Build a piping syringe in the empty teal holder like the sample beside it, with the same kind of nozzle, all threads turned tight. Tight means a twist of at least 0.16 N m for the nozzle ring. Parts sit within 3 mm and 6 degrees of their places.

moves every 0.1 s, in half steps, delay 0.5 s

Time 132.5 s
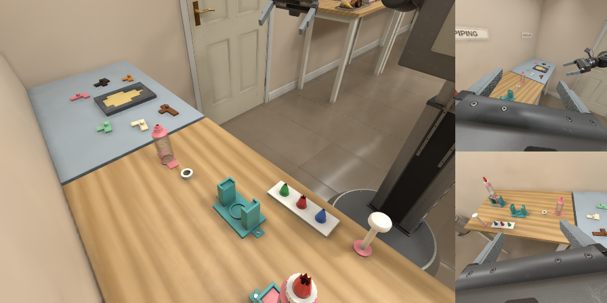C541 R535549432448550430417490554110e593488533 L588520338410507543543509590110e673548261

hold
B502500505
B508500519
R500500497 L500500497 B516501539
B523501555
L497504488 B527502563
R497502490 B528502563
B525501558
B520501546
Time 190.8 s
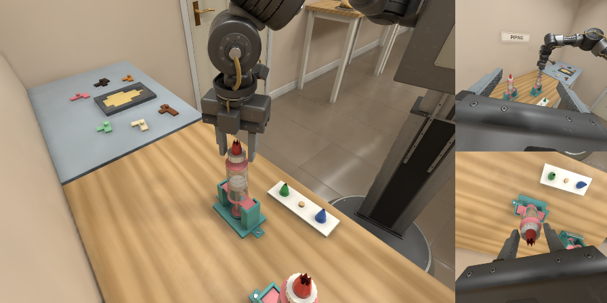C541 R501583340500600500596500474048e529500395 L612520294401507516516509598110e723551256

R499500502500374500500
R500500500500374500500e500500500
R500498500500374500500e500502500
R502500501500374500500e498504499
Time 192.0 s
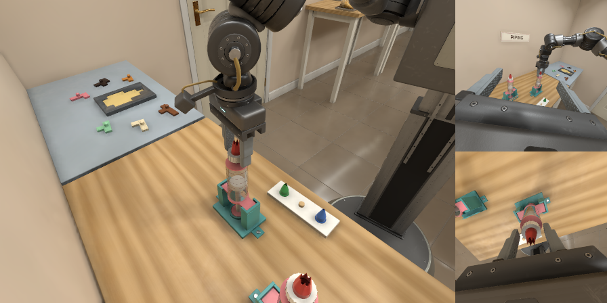C541 R501583339500600500441500580048e529500394 L612520294401507516516509598110e723551256

R500500503500448500500
hold
R500500500500498500477
hold
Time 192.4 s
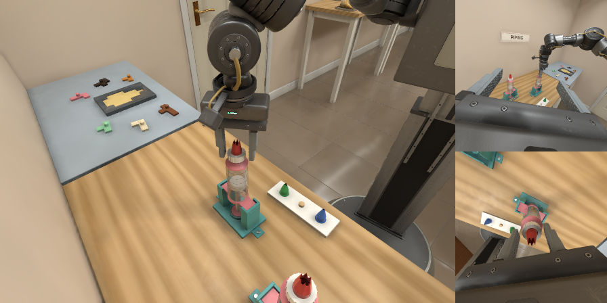C541 R501583339500600500401500511048e529499394 L612520294401507516516509598110e723551256

hold
hold
hold
R500500500500528500500
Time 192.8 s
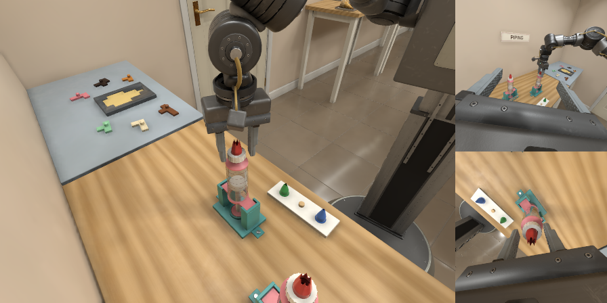C541 R501583340500600500403500477048e530499395 L612520294401507516516509598110e723551256

R500500500500572500500
R500500500500610500500
R500500500500624500500
R502500501500628500500e492514504
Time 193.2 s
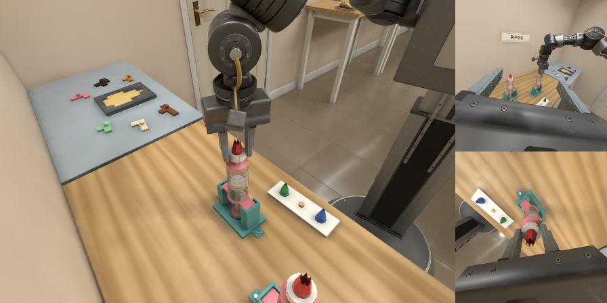C541 R501583339500600500403500477036e530499394 L612520294401507516516509598110e723551256

R502500501500628500500
R502500501500626500500e499502502
R502502501500626500500e503496500
R502502501500626500500
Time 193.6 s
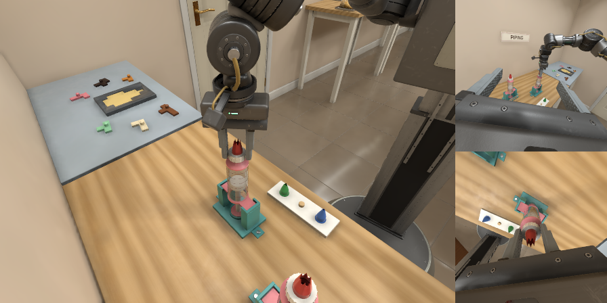C541 R501583339500600500403500525036e529501394 L612520294401507516516509598110e723551256

R502502501500628500500e500500497
R499502502501626498500e501500496
R499502502501626498500e502498494
R502502501501626498500e502500494
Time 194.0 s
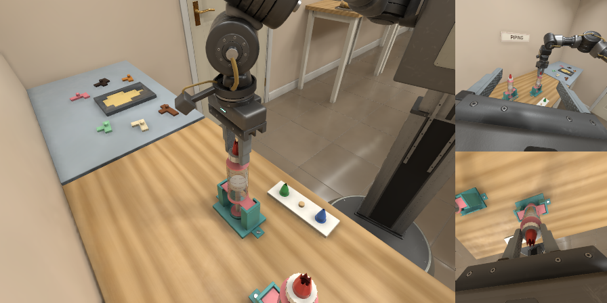C541 R501583339500600500453500588036e527504395 L612520294401507516516509598110e723551256

R502502501503626500500
R503502502501626498500e501502496
R502502501501626498500e502500497
R502500501501626498500e504496498
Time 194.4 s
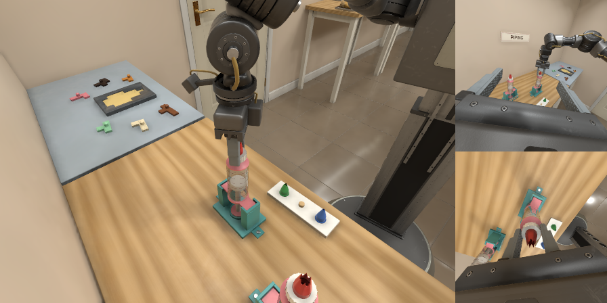C541 R501583339500600499533501594036e527503395 L612520294401507516516509598110e723551256

R502500501501628498500e502500497
R503500500500628500500e500500500
R503500500498626499500e498502503
R502500501498626499500e498502499
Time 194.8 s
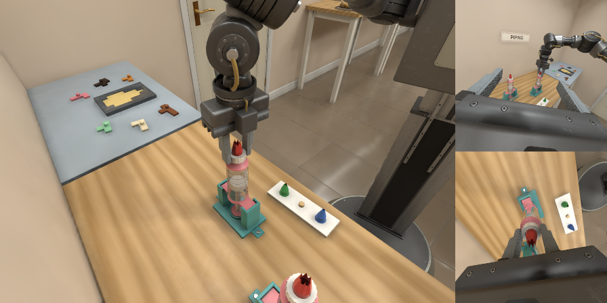C541 R501584339499600500592501540036e527504395 L612520294401507516516509598110e723551256

R500502500498624499500
R500500500500598500500e497508500
R500500500500554500500
hold
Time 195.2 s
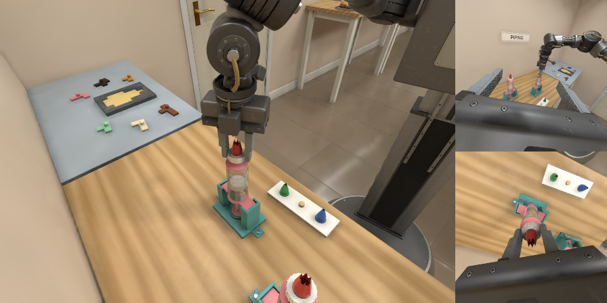C541 R501584339499600500591501459036e528503395 L612520294401507516516509598110e723551256

hold
R500500500500500500512
hold
hold
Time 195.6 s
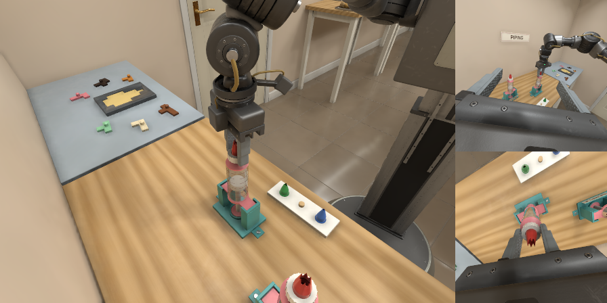C541 R501584340500600500542500409036e527505395 L612520294401507516516509598110e723551256

hold
hold
R502500501500470500500
R500500500500426500500
R500500500500390500500e510478500
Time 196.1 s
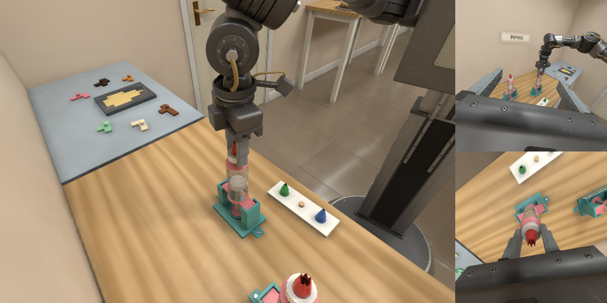C541 R501584340500600500539500408036e527505395 L612520294401507516516509598110e723551256

R500498500500376500500
R502498501500374500500
R502498501500372500500
R500500500500374500500e503496500
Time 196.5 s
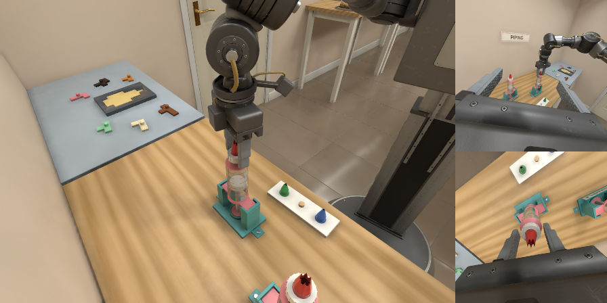C541 R501584339500600500544500410048e527505395 L612520294401507516516509598110e723551256

R500500500500372500500e498504499
R500502500500372500500
R500500500500374500500e498502499
R500498500500372500500
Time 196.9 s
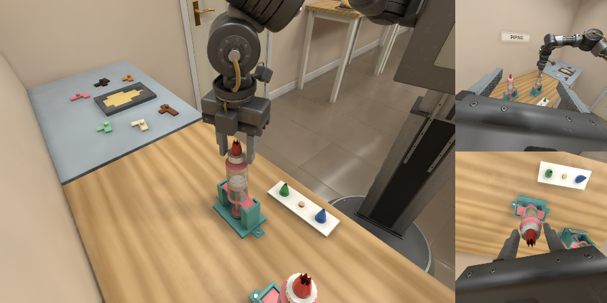C541 R501584339500600500593500464048e529501395 L612520294401507516516509598110e723551256

R500500500500372500500e498502499
R500500500500374500500e500502500
R499500502500374500500e497504500
R499500502500374500500e500500500
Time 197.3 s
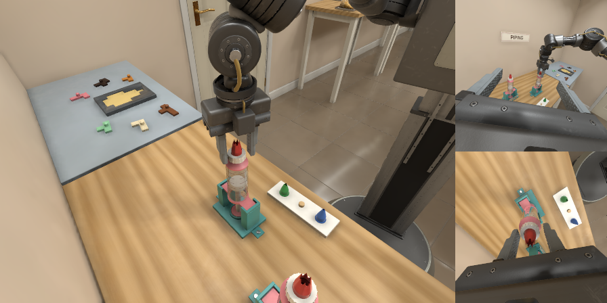C541 R501584340500600500589500545048e529500395 L612520294401507516516509598110e723551256

R500498500500372500500e500500500
R503500500500374500500e500502500
R501498498500372500500
R500500500500374500500e502498501
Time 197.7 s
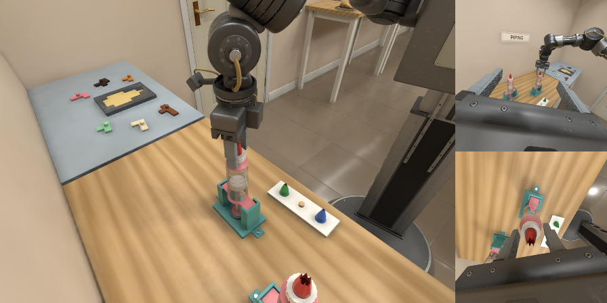C541 R501584339500600500527500596048e529500394 L612520294401507516516509598110e723551256

R500500500500374500500e498502503
R499500502500372500500e495508504
R499500502500372500500
R499500502500372500500e500500500
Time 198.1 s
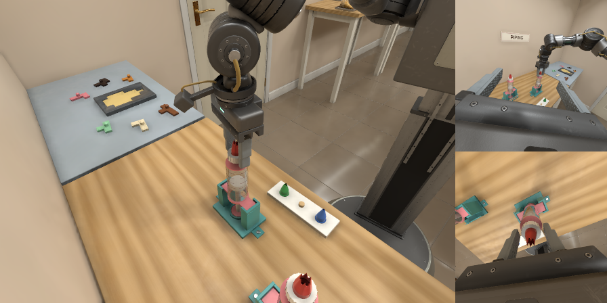C541 R501584339500600500447500585048e529500394 L612520294401507516516509598110e723551256

R500500500500374500500e499500502
R500500500500374500500e499502502
R500500500500374500500e503496500
R500500500500402500500
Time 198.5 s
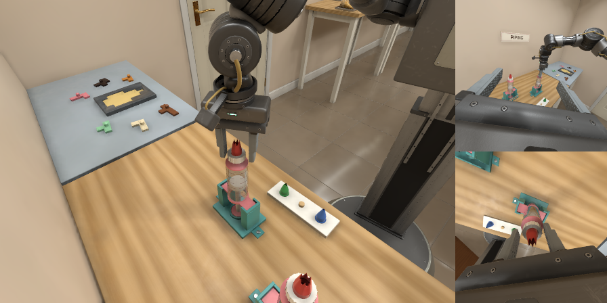C541 R501584339500600500402500519048e529500394 L612520294401507516516509598110e723551256

R500498500500446500500e500500500
hold
R502500501500498500477
hold
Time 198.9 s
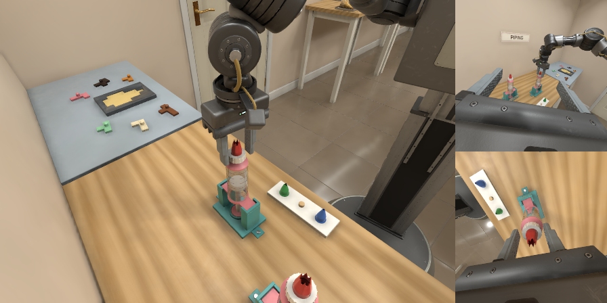C541 R501584340500600500420500440048e529500395 L612520294401507516516509598110e723551256

hold
hold
hold
hold
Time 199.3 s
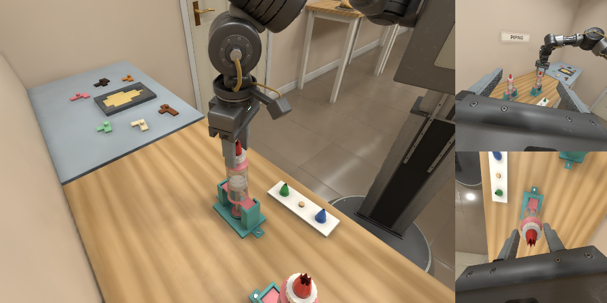C541 R501584339500600500454500411048e529500395 L612520294401507516516509598110e723551256

R500500500500544500500
R500500500500588500500
R500500500500616500500
R500500500498620499500
R502500501498620499500e493510502
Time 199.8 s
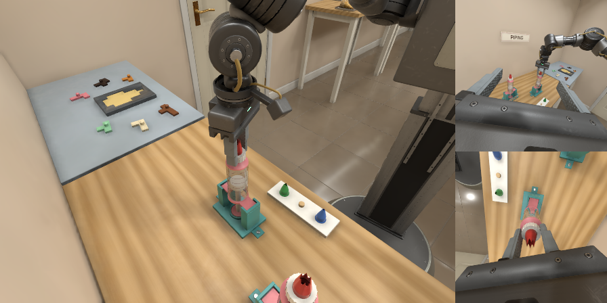C541 R501584340500600500454500411035e529500395 L612520294401507516516509598110e723551256

R502500501500620500500e498504499
R502500501500620500500e501500496
R502500501501620498500e502498497
R502500501501620498500
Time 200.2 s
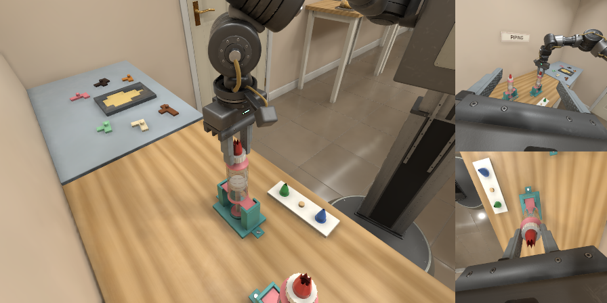C541 R501584339499600500420500440035e528502395 L612520294401507516516509598110e723551256

R502500501501620498500e502500497
R502500501500620500500e501498498
R502500501500620500500e501498498
R502500501500620500500e501498498
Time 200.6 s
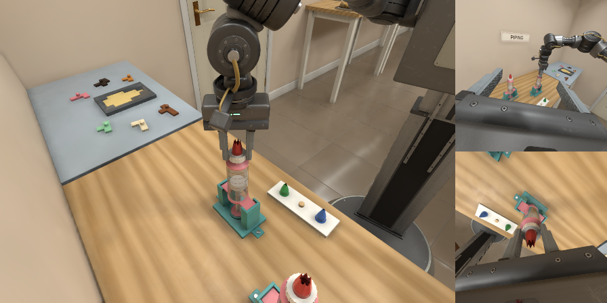C541 R501584339499600500401499514035e527504395 L612520294401507516516509598110e723551256

R502500501500620500500
R502502501501620498500e502500497
R500502500501620498500e504498498
R500502500501620498500
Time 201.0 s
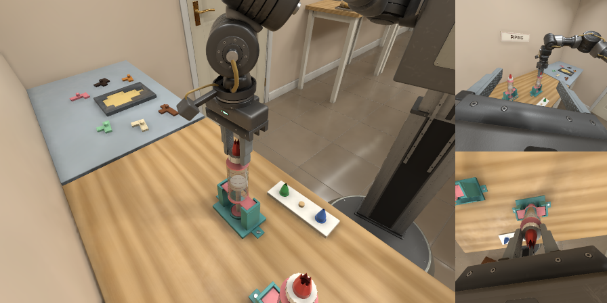C541 R501584339500600500440500580035e527504395 L612520294401507516516509598110e723551256

R502502501500620500500e501498498
R502502501500620500500
R502502501500620500500e501498498
R502502501500620497500e501500498
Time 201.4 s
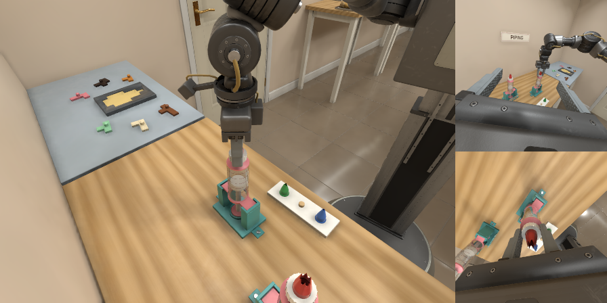C541 R501584339499600500513500599035e527504395 L612520294401507516516509598110e723551256

R502502501500620497500
R502502501501620498500e502500497
R502502501501618498500
R501500498501604498500e505494496
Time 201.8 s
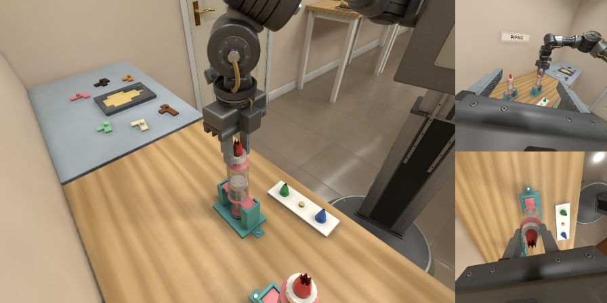C541 R501584339499600500579501561035e527504395 L612520294401507516516509598110e723551256

R501500498498586499500
R501500498498564499500
R502500501498548499500
R500500500498532499500
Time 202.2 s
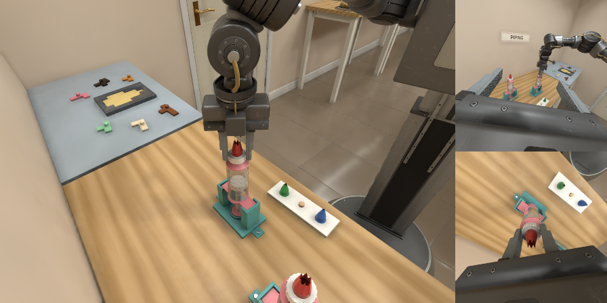C541 R501584340499600500599501487035e527504395 L612520294401507516516509598110e723551256

R502500501500522497500
hold
R503500500500506500500
hold
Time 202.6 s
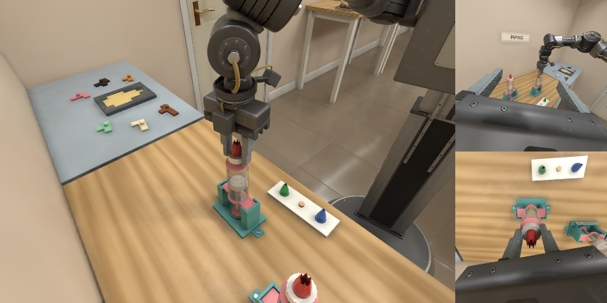C541 R501584340499600500576501434035e527504395 L612520294401507516516509598110e723551256

hold
hold
R500500500500502497523
hold
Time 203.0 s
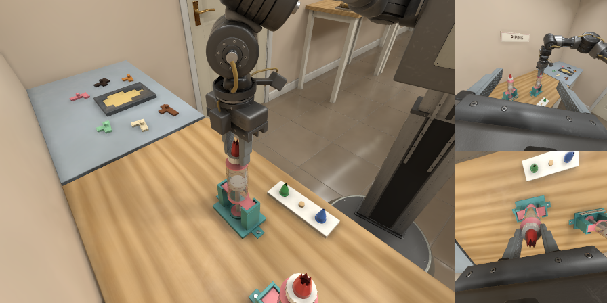C541 R501584340500600500564500423035e527505395 L612520294401507516516509598110e723551256

hold
hold
R500500500
hold
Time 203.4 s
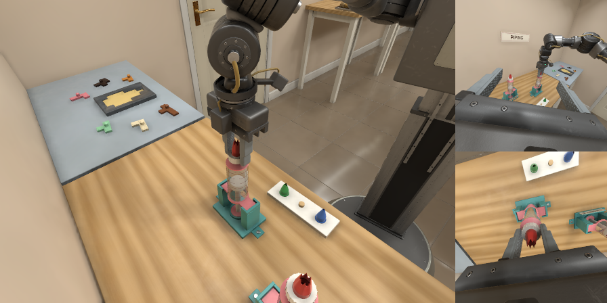C541 R501584340499600500564501423035e527505395 L612520294401507516516509598110e723551256

R500496500
R500486500e508482499
R500472500e515468496
R500456500e520462497
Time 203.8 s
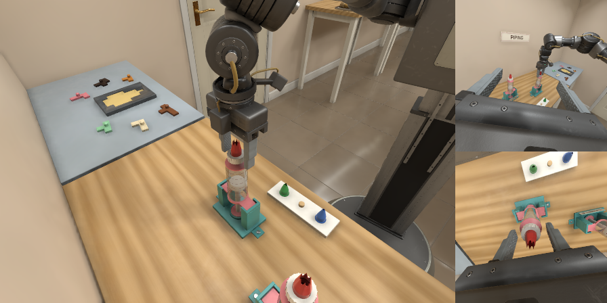C541 R501584340500600500563500423058e527505395 L612520294401507516516509598110e723551256

R502448501e518464499
R500442500e521464496
R500446500e524462495
R500452500e525464493
R500460500
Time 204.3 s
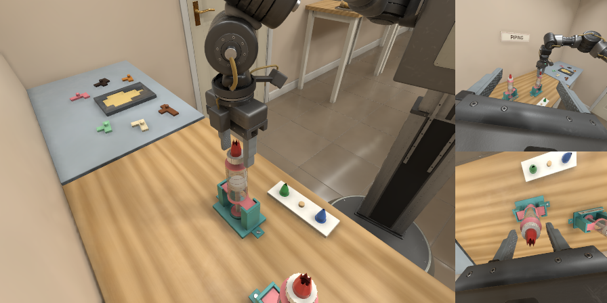C541 R501582339501600500563500423058e528503395 L612520294401507516516509598110e723551256

R500470500
R500482500
hold
R499498502
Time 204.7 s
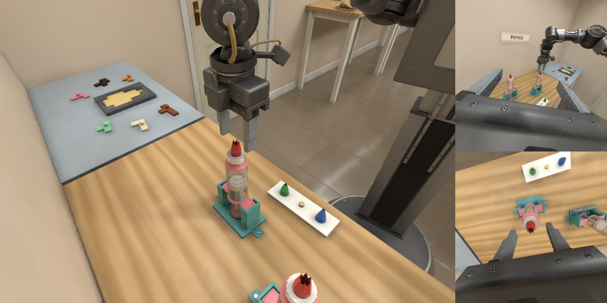C541 R501572339500600500563500422058e532496394 L612520294401507516516509598110e723551256

hold
hold
hold
hold
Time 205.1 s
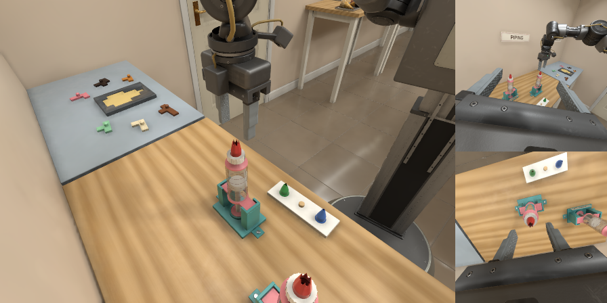C541 R501566339500600500563500422058e535492393 L612520294401507516516509598110e723551256

hold
hold
hold
hold
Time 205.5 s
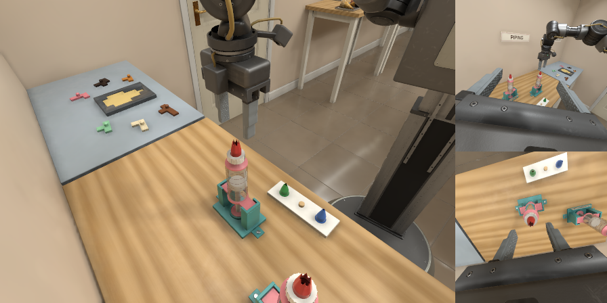C541 R501566340500600500563500423058e535492393 L612520294401507516516509598110e723551256

hold
hold
hold
hold
